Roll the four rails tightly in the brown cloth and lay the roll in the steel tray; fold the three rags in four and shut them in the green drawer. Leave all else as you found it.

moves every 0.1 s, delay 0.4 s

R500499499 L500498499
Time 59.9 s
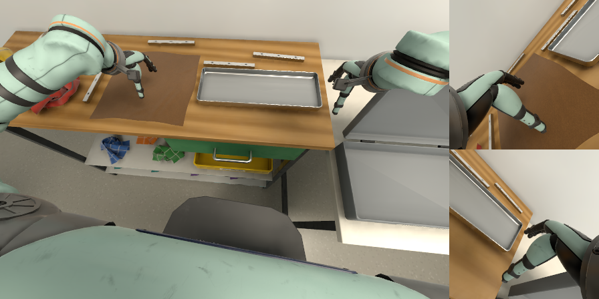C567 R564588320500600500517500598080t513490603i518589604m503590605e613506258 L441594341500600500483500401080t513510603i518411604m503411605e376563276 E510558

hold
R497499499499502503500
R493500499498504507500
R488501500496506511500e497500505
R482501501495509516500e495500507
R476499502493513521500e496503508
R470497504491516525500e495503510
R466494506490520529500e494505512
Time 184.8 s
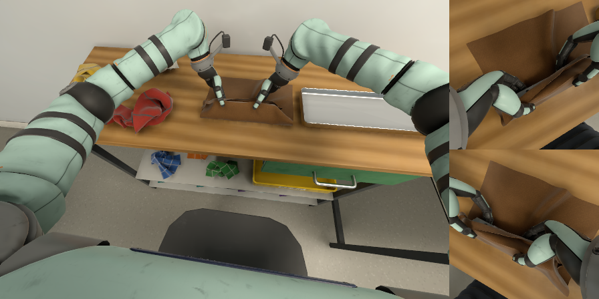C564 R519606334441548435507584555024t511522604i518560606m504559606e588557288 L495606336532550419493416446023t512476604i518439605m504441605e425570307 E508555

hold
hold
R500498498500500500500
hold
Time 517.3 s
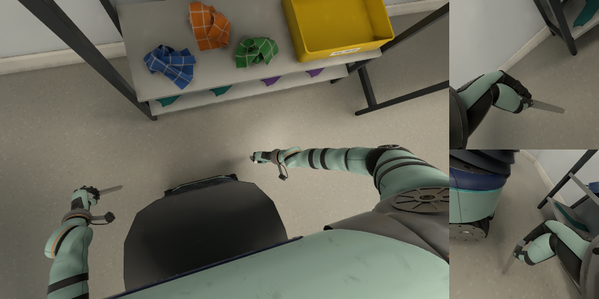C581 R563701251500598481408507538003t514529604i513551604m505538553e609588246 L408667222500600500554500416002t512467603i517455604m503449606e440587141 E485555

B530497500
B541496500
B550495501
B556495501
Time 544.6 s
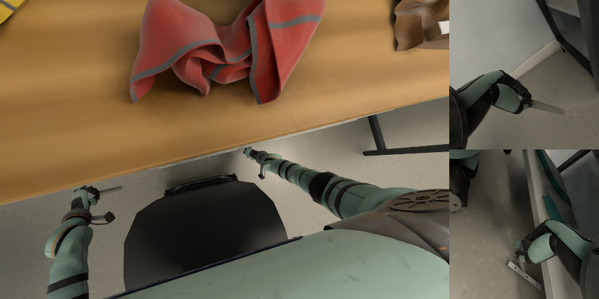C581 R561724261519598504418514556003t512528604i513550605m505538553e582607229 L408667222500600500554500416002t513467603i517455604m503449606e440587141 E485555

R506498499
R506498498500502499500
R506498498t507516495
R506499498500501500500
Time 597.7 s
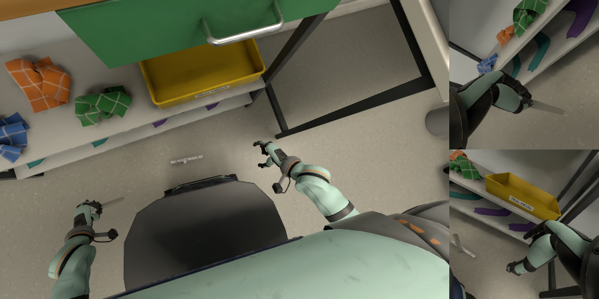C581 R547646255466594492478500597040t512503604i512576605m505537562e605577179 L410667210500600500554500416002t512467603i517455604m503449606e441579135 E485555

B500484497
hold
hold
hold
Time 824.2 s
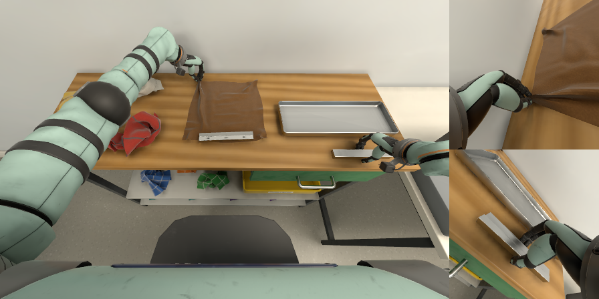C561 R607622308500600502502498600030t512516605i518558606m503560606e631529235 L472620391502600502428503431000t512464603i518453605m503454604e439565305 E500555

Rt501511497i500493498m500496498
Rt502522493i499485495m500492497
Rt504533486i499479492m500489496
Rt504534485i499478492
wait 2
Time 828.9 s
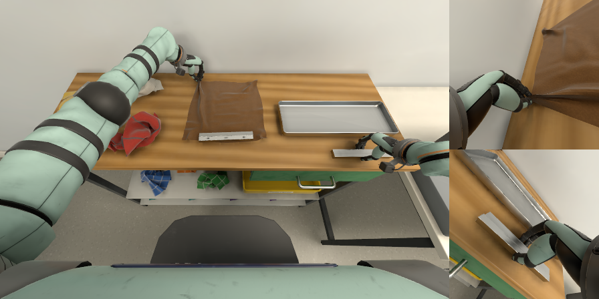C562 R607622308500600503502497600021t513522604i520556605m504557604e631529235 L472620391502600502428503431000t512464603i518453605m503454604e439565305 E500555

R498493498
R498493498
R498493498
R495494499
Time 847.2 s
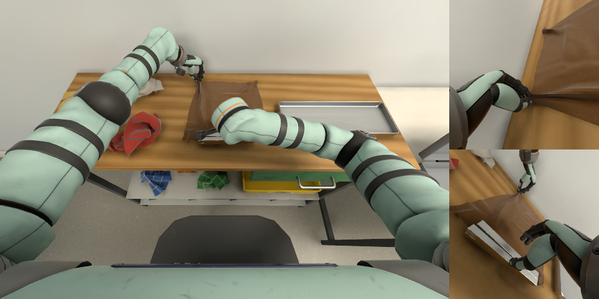C562 R501612324500600502501498600042t513512604i518566605m503567605e572588292 L472620391502600502428503431000t512464603i518453605m503454604e440565305 E500555

R504490505500492500500t500505500i500497500m500498500
R505491507500491500500t500502500i500498500
R509493517500489500500t500504500i500497500m500498500
R514496529500486500500t499500500i500499500m500499500
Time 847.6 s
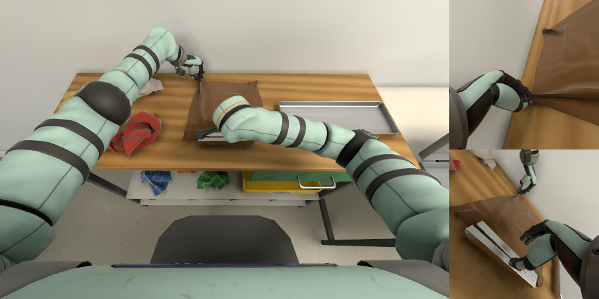C562 R501611325500600502498498600041t513512604i518566605m503566605e573587292 L472620391502600502428503431000t512464603i518453605m503454604e440565305 E500555

R516497534500484501500t500499500
R516497535501484501500t500499500
R517497535501484500500
R517497535500484500500
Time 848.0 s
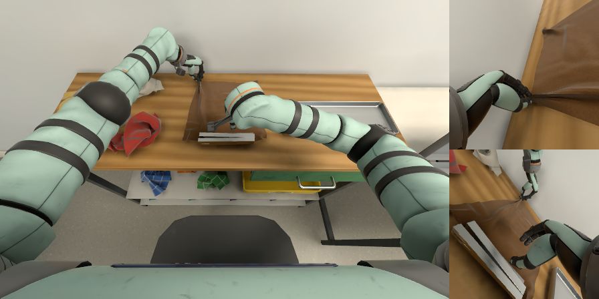C562 R505608333500600502479498598035t513516604i518563605m503564605e581582293 L472620391502600502428503431000t512464603i518453605m503454604e440565305 E500555

R516501537500486501500
R515505539501487501500
R514508539501487501500
R514508538501487500500
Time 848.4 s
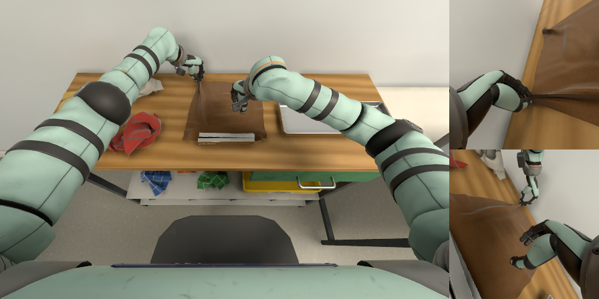C562 R511608347500600502459498591036t513515604i518563605m503564605e586578292 L472620391502600502428503431000t512464603i518453605m503454604e440565305 E500555

R515508538501487500500
R515507539500487500500
R514507539500487500500
R513508536501488500500
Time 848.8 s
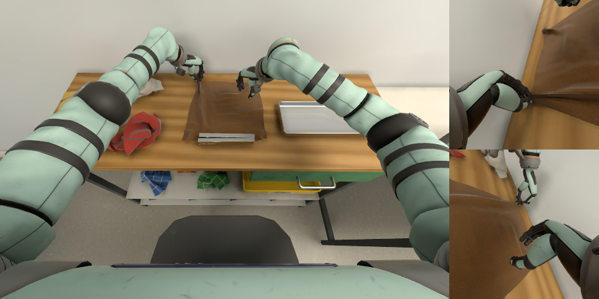C562 R518611364499600502441498581036t513515604i518563605m503564605e586575294 L472620391502600502428503431000t512464603i518453605m503454604e440565305 E500555

R508509522501493500500
R503510508
R501510503
R501509501
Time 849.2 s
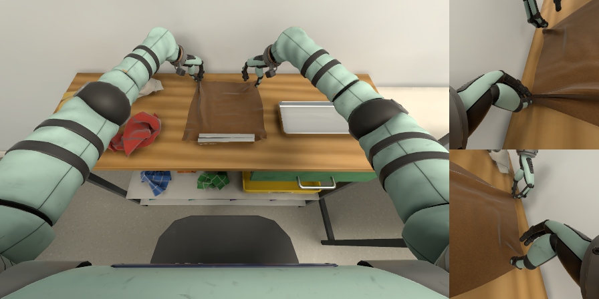C562 R525614382498600501426498567036t513515604i518563605m503564605e576571299 L472620391502600502428503431000t512464603i518453605m503454604e439565305 E500555

R501507499
R500504498
R500503497
R500503496
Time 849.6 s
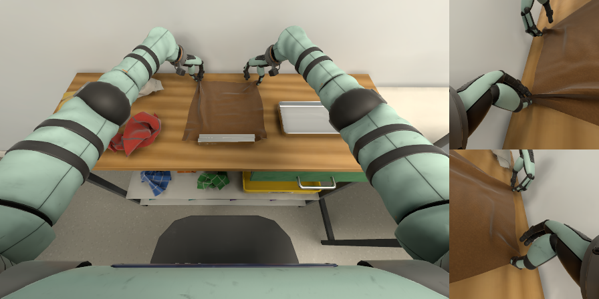C562 R526619387498600501423497564036t513515604i518563605m503564605e564568303 L472620391502600502428503431000t512464603i518453605m503454604e439565304 E500555

hold
hold
hold
Rt500502500i500497500m500497500
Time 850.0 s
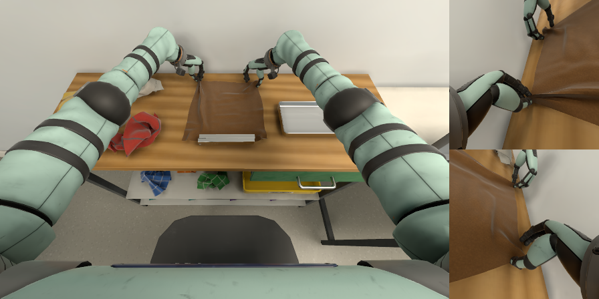C562 R527622388498600501423497564036t513515604i518563605m503564605e561568303 L472620391502600502428503431000t512464603i518453605m503454604e440565304 E500555

Rt500503500m500499500
Rt501509499i500494499m500497499
Rt501514497i500492498m500496498
Rt501514497i500492498m500495499
Ri500494499m500496500
Rt500505499i500496499m500497500
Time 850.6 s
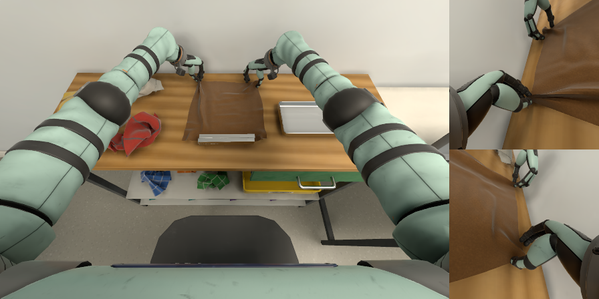C562 R527623388498600501423498564033t513516604i518561605m503562605e561568303 L472620391502600502428503431000t512464603i518453605m503454604e440565305 E500555

Rt500504500i500496500m500496500
hold
R500498497t500504500i500497500m500497500
Rt500504499i500497499m500496499
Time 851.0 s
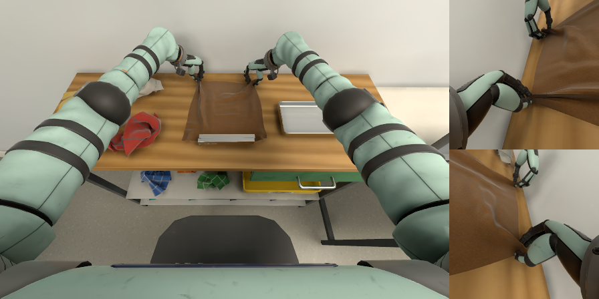C562 R527623388498600501423498564013t514530602i518553604m503558604e561568303 L472621391502600502428503431000t512464603i518453605m503454604e440565304 E500555

Rt500504499i500496499
Rm500497499
R500496496t500503499m500498500
R500494496i499497499m500498500
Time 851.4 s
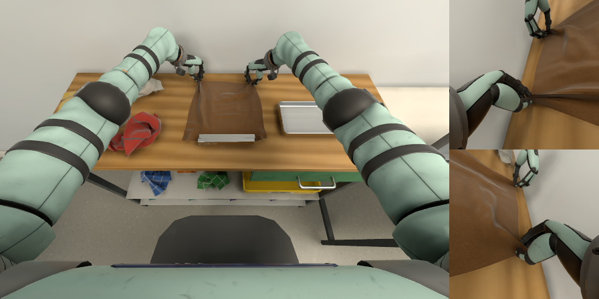C562 R527623388498600502423498564005t514534602i518549603m503554604e560568303 L472620391502600502428503431000t512464603i518453605m503454604e440565305 E500555

R500494497t500504499
R500493497i499496499m500498500
R500493496
R501493496t501504499
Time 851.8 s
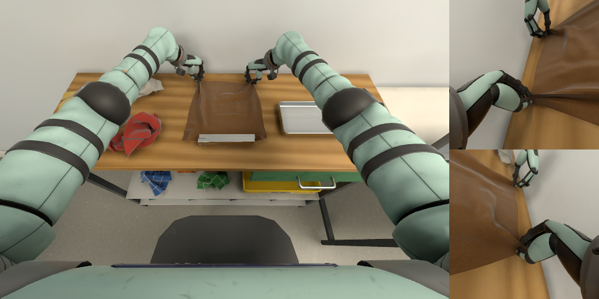C562 R526623388498600502423498564001t514535601i518547603m503550603e561568303 L472620391502600502428503431000t512464603i518453605m503454604e440565304 E500555

R501494497t501505499i500495499m500498500
hold
Rt501506498
Rt501507498i500494498m500497499
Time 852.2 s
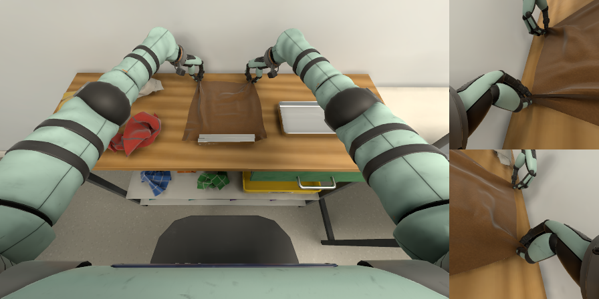C562 R526621388498600501423498564000t513535602i517547604m503549604e562568303 L472620391502600502428503431000t512464603i518453605m503454604e440565304 E500555

hold
Ri500493498
hold
R500497495t501507497m501497499
Rt500508497i500492497
R500498496
hold
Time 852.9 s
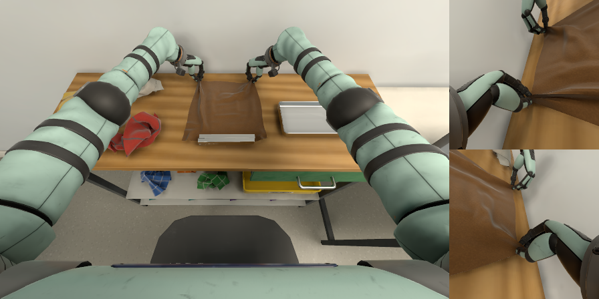C562 R527620388498600502423498564000t514535603i517547605m503548604e563567303 L472620391502600502428503431000t512464603i518453605m503454604e440565304 E500555

hold
L499500495
L499501495
L498502495
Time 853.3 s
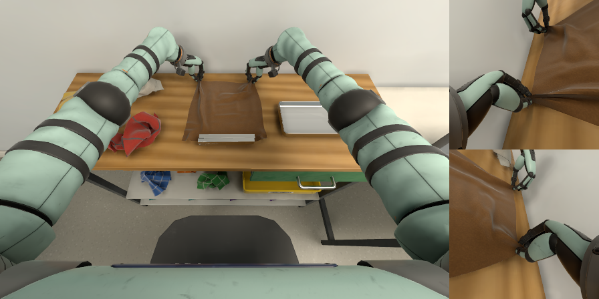C562 R526620387498600502423498564000t514535603i518547605m504548604e564568303 L472620391502600502428503431000t512464603i518453605m503454604e440565304 E500555

L499502494t502491497
L499500495t501495498i499505498m501500500
L498498496t501503500i499499499m500496501
Lt500509501i499495500m500493501
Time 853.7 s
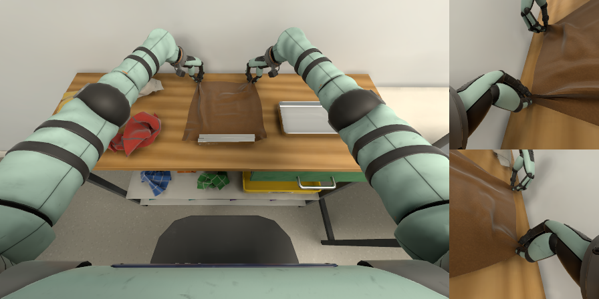C562 R526620387498600501423498564000t514535603i518547605m504548604e564568302 L472621390502600502428503431000t512464603i518453605m503454604e439565304 E500555

Lt500510501i500494500
Li500495501
Lt500505501i500497501m500498501
L499497496t500507500i500494500m500494500
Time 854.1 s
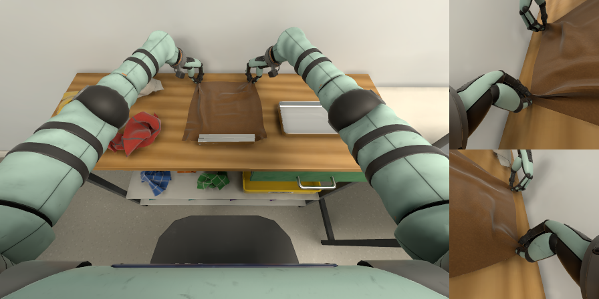C562 R526620387498600502423498564000t514535603i518547605m504548604e564568302 L471622390502600502428503431000t513465603i518453605m504452604e438566304 E500555

L498496496t500503500i500497500m500497500
L498492496t500506500i500494500m500494500
L499487495t500502500i500498500m500498500
L500486494t500505500i500496500m500495500
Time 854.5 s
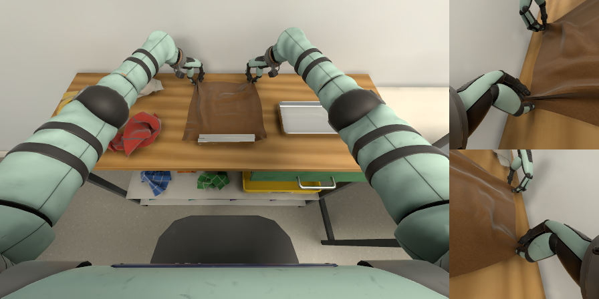C562 R526620387498600501423498564000t514535603i518547605m504548604e564568302 L471622390502600502428503431015t512475604i518446606m504447605e438566304 E500555

L500486494t500502500i500498500m500498500
L500486495t500504500i500496500m500496500
L500487496
L500491496
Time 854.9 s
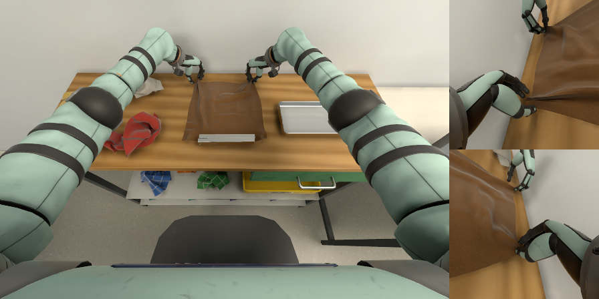C562 R526620387498600501423498564000t514535603i518547605m504548604e564568302 L471619389502600502428503431026t512480604i518441605m504442605e435567304 E500555

hold
hold
hold
hold
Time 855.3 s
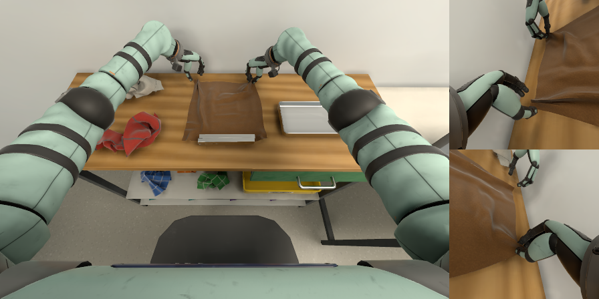C562 R526620387498600501423498564000t514535603i518547605m504548604e564568303 L471614388502600502428503431033t512484604i518437605m504437605e430567303 E500555

hold
L501498497
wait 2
L506494482500494500500t501501500i500499500m500499500
L513491464500488500500t501502500i500498500m500498500
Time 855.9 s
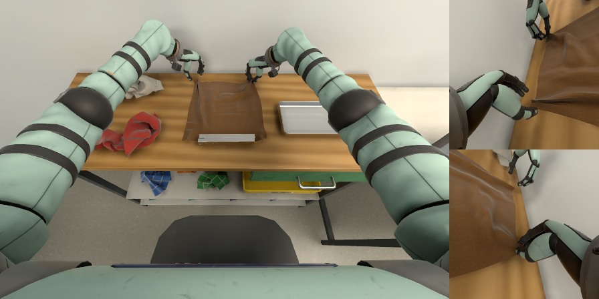C562 R526620387498600501423498564000t514535603i518547605m504548604e564568303 L471614388502600502428503431034t512484604i518437605m504437605e430567303 E500555

L515492456501486500500
L515491457500487499500t500503500i500498500m500498500
L516491459500487499500t500502500
L517492460500486499500
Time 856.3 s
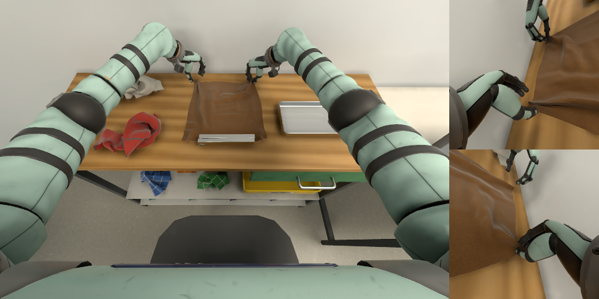C562 R526620387498600501423498564000t514535603i518547605m504548604e564568302 L473613383501600502433502426035t512484604i518437605m504437605e425569302 E500555

L518495460500486499500
L519498459499486500500i500499500m500499500
L519499458500486500500
L520499459500487500500t500501500
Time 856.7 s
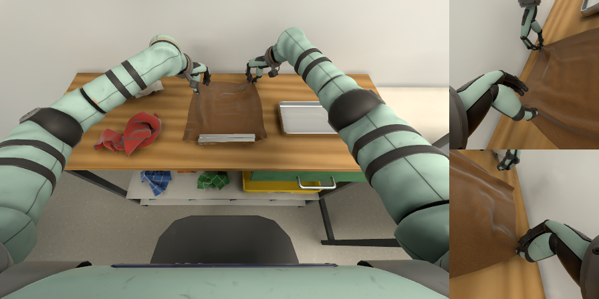C562 R527620387498600501423498564000t514535603i518547605m504548604e564568303 L480609364502600504452505413040t513487604i518435605m504435605e410574295 E500555

L520500459500487500500
L520500459500486500500
L520499459501486500500
L518499461501487500500
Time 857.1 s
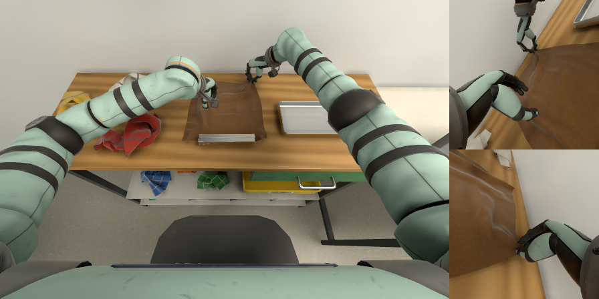C562 R526620387498600501423498564000t514535603i518547605m504548604e564568303 L487609348501600505469505405040t513487604i518434605m504434605e411577294 E500555

L513501471500491500500
L508504482500495500500
L505505487500497500500
L503505488499497501500
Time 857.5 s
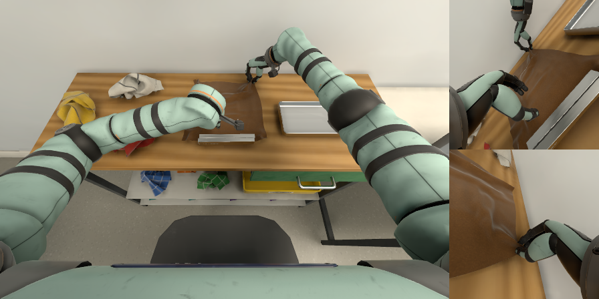C562 R526620387498600501423498564000t514535603i518547605m504548604e564568303 L495610331501600507489507401041t513488604i518434605m504434605e419583294 E500555

L503505488499497501500
L504504489500497500500
L502502492
hold
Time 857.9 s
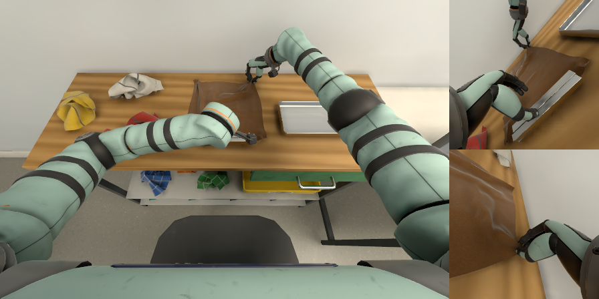C562 R526620387498600501423498564000t514535603i518547605m504548604e564568303 L499612323500600507497507400041t513488604i518434605m504434605e426589291 E500555

L500498499
hold
hold
hold
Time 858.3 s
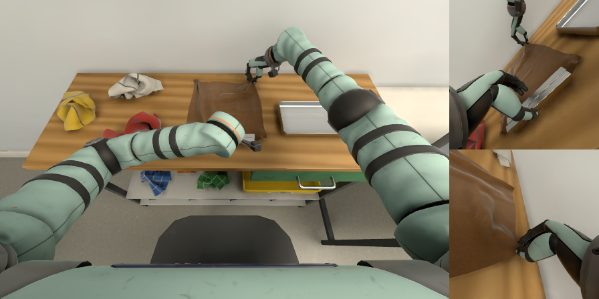C562 R526620387498600502423498564000t514535603i518547605m504548604e563568303 L500614320500600507500507400041t513488604i518434605m504434605e428592290 E500555

hold
L499499500
hold
hold
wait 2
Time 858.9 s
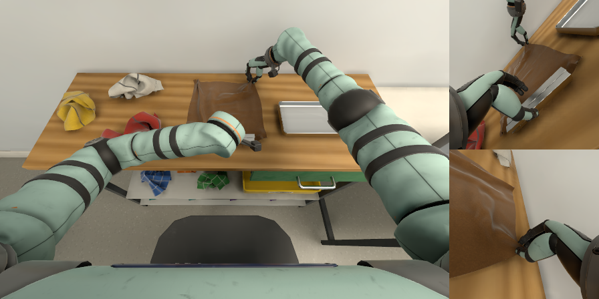C562 R526620387498600502423498564000t514535603i518547605m504548604e563568303 L500614320500600506500506400041t513488604i518434605m504434605e428592290 E500555

L500502499
L500506500
L500507500500499500500
L500507499
L500508499
L499507500e497498501
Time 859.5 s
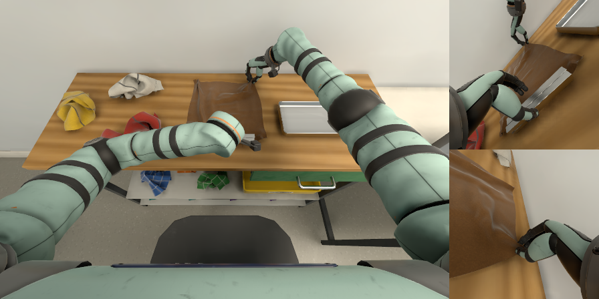C562 R526620387498600502423498564000t514535603i518547605m504548604e564568303 L500615320500600506500506400041t513488604i518434605m504434605e428592290 E500555

L499505500e498497502
L500503499e499499501
L500502499
L500502499
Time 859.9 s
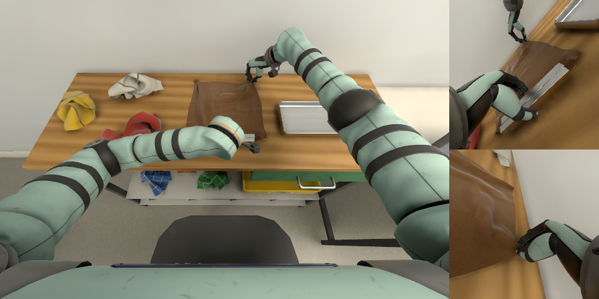C562 R526620387498600502423498564000t514535603i518547605m504548604e564568303 L500619321500600506501506400041t513488604i518434605m504434605e427593289 E500555

L500503499
L499503498
hold
hold
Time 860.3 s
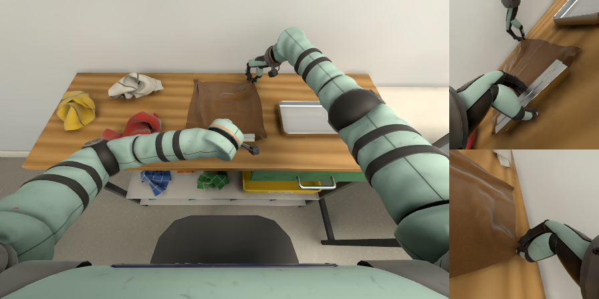C562 R526620387498600502423498564000t514535603i518547605m504548604e564568303 L500621321500600506501506400041t513488604i518434605m504434605e427592289 E500555

L500499499
hold
Lt500500501i500501500m500501500
Lt500497500i500502500
